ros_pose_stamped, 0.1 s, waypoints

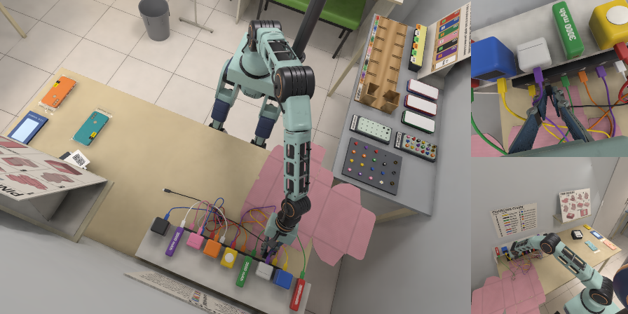R 695 291 73, 44 1 -90, -3 -100 -3, 15. Base. Camera 819 102 1105, -38 -4 -92, -34 93 10
pose: {position: {x: 0.6955, y: 0.2908, z: 0.0730}, orientation: {x: -0.973, y: 0.019, z: -0.228, w: 0.012}}
gripper: {position: 0.0148}
base: {forward: 0.0000, left: 0.0000, turn_left: 0.000}

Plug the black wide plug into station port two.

pose: {position: {x: 0.7013, y: 0.2902, z: 0.0731}, orientation: {x: -0.974, y: 0.019, z: -0.227, w: 0.011}}
gripper: {position: 0.0004}
base: {forward: -0.0001, left: -0.0001, turn_left: 0.000}
